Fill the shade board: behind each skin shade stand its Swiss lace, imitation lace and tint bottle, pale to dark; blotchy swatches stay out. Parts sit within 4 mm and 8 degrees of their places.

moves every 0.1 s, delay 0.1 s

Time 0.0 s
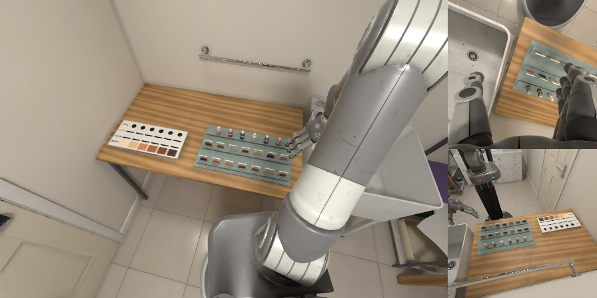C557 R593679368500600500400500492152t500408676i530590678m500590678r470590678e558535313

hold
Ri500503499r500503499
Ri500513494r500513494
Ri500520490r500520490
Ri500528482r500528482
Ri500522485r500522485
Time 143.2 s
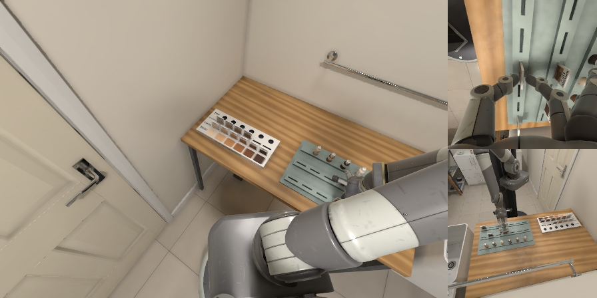C557 R624704319507599509556489582010t500482676i530624657m500516678r470625657e599545278

Rt500506500
Rt500506499m500494499
Rt500503499m500495498r500499501
Rt500508496i500495504m500486494r500495504
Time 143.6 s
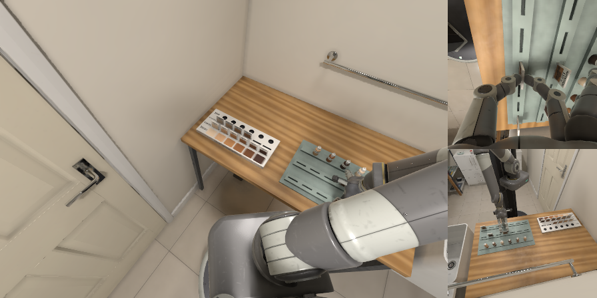C557 R624704319507599509556489582002t500487676i530624657m500512679r470625657e599545278

Rt500513494i500493506m500479490r500493506
Rt500514493i500493506m500478489r500493506
R500499500t500514494i500492506m500477489r500492506
R500491500i500492506m500478489r500492506e499496488
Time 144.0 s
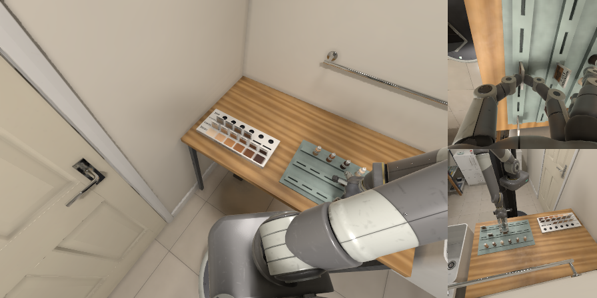C557 R624704319507599509556489582000t500488676i530617663m500510678r470617663e599545278

R498484502t500514494i500492506r500492506e494492484
R488482512i500492505r500492505e487489498
R475486525i500492505r500492505
R465491536i500492505r500492505
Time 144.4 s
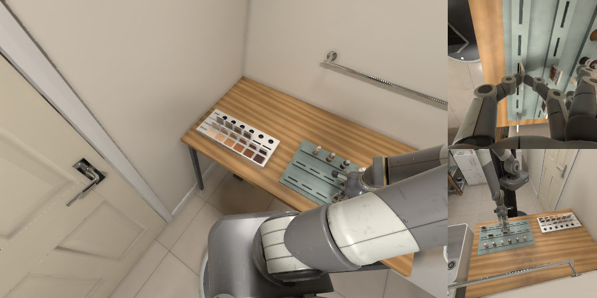C557 R618697325507599509556488582000t500488676i530607670m500510678r470607670e594540278

R459495540i500492505r500492504
R458497542
R457499543
R457500544r500495502
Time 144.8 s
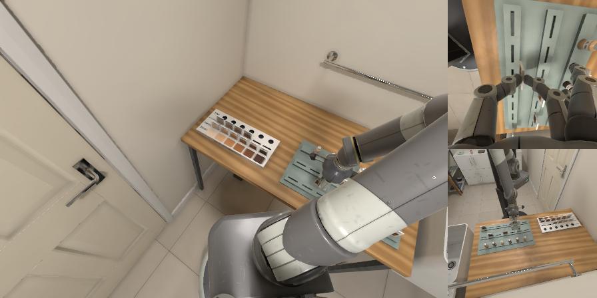C557 R600696343507599509556489582000t500488676i530600675m500510678r470599674e585538294

R457500543e485504530
R457500543501500501500e486505528
R458499543e484506529
R457500543e483507529
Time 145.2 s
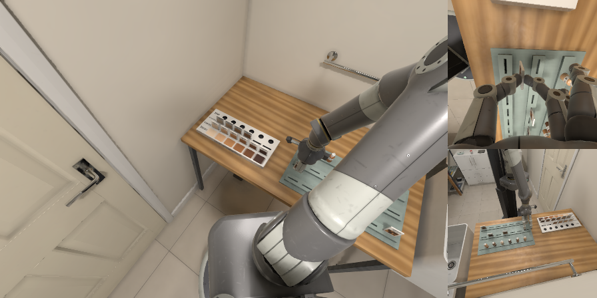C557 R581696363506599509557489582000t500488676i530599675m500510678r470595676e577540308

R456500543e483509529
R457500543e484511529
R458500543e483512528
R458500542e483514528
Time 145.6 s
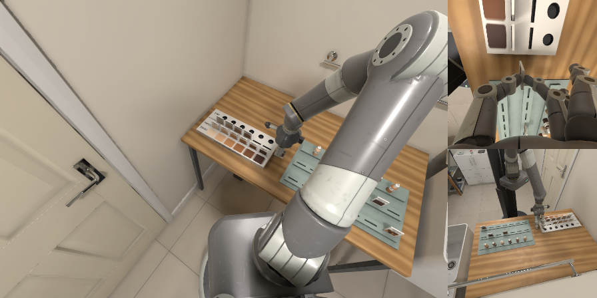C557 R562696382506599509557489582000t500488676i530599675m500510678r470595676e570545321

R459501541e483515527
R464501536e484515524
R471502529e487514519
R481504519
